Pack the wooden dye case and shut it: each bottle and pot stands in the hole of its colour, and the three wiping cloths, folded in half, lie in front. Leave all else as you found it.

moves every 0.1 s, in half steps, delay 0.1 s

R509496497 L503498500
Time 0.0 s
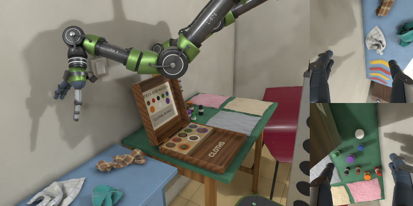C520 R519592560500600500430500571126t500425646i512574647m488574647e580503541 L417560429452588500561533428126t500575645i512426647m488426647e516531434

hold
R511498500500502500500t500501500i500499500m500499500
R513500504500506500500t500503501i500498501m500498501
R518504507500510500500t500510503i500493502m500493502
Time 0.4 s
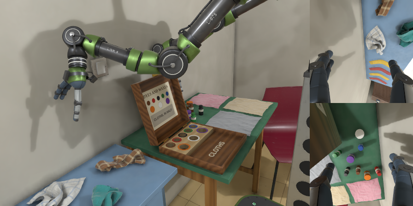C520 R519592561501600500431501573126t500427646i512572647m488572647e581504541 L417561429452588500561533428126t500575645i512426647m488426647e515531434

R521508510501516501500t500502501i500498501m500498501
R527514513500520500500t500513504i500490503m500490503
R528516517500524500500t500499498i500500499m500500499 L506496500
R531516520500528500500i500499498m500499498
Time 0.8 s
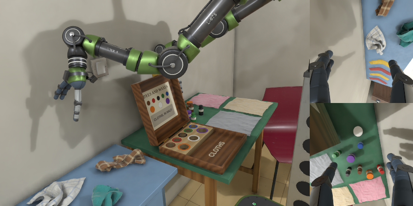C520 R522594563501600500439500579113t500436649i512566649m488566649e585511541 L417560429452588500561533428126t500575645i512426647m488426647e515531434

R527516519500528503500t500496497
R527516516499528501500t500501498i500499498m500499498
R522514514500528500500t500503499i500497499m500497499
R518514510500528500500t500504500i500495500m500495500
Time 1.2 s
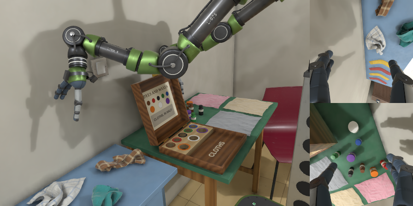C520 R526598566500600500453501588115t500434646i512566646m488566646e591518543 L417560429452588500561533428126t500575645i512426647m488426647e516531434

R513512507501528501500t500505500i500495500m500495500
R513510504500526500500i500498500m500498500
R511508503500526500500t500511502i500492502m500492502
R508508503500526500500t500503500i500496500m500496500
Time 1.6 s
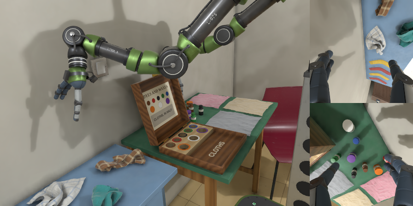C520 R527600568501600500468500595104t500440646i512561647m488561647e594521543 L417560429452588500561533428126t500575645i512426647m488426647e516531434

R507508502500526500500t500504500i500495500m500495500
R508508503500526500500t500501499
R508508503500526503500t500503499i500496499m500496499
R510508502501526501500t500503500i500496500m500496500
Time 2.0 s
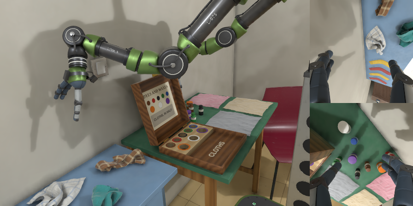C520 R528602568501600500483500598094t500444646i512555647m488555647e597524543 L417560429452588500561533428126t500575645i512426647m488426647e516531434

R508508500500528500500t500504500i500495500m500495500
R507508502500528500500t500505500i500495500m500495500
R506508500499528501500i500495500m500495500
R506508500499528501500t500504500i500495500m500495500
